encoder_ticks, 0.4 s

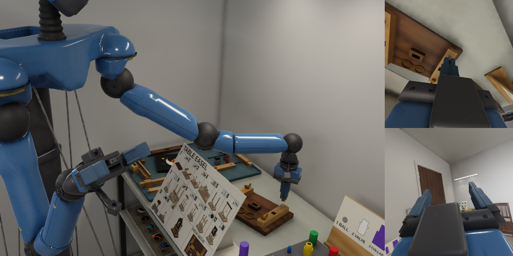R joints 8 10 144 -1 -28 0, 528 -279 581, 80 -12 59, -14 -99 0, 94. L joints 30 53 40 0 -94 64, 622 534 99, -1 0 -100, 100 8 -1, 3. Torso joints 647. Base. Camera 983 -799 943, -47 79 -40, 85 52 3
2137,2162,3686,2040,1731,2051,94,2394,2648,2508,2045,983,2776,3,647,0,0,2048

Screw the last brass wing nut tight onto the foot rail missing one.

2138,2162,3686,2042,1731,2050,94,2388,2650,2483,2047,1008,2783,0,647,0,0,2048
